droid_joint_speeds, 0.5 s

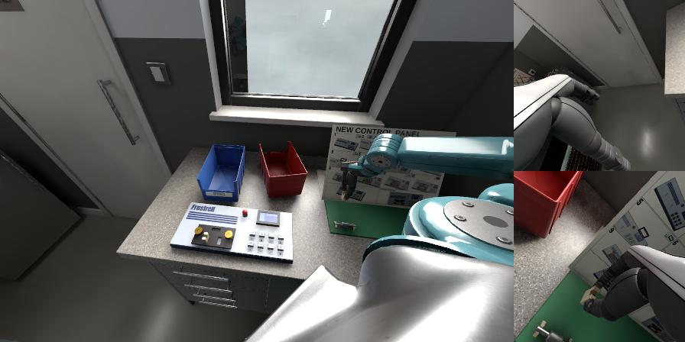R joints 78 115 -98 122 61 -57 65, 245 -548 104, -17 18 -97, 66 -71 -25, 9, tips 15 29 125, 15 63 126, 7 45 63. L joints 72 65 -31 124 74 -104 45, 419 320 351, 0 0 -100, -100 0 0, 96, tips 15 12 123, 21 -106 124, 4 -106 125. Torso joints 411. Base. Head -37 41. Camera 104 -50 566, 60 -45 -66, -60 -80 0

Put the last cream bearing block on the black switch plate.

[0.00, -0.68, 0.05, 0.47, -0.40, -0.63, 1.03, 1.00, 0.000, 0.000, 0.000, 0.000, 0.000, 0.000, 0.000, 0.000, 0.000, 0.00, 0.00, 0.00, 0.00, 0.00, 0.00, 0.00, 0.00, 0.000, 0.000, 0.000, 0.000, 0.000, 0.000, 0.000, 0.000, 0.000, 0.001, 0.000, 0.000, 0.000, 0.00, 0.00]
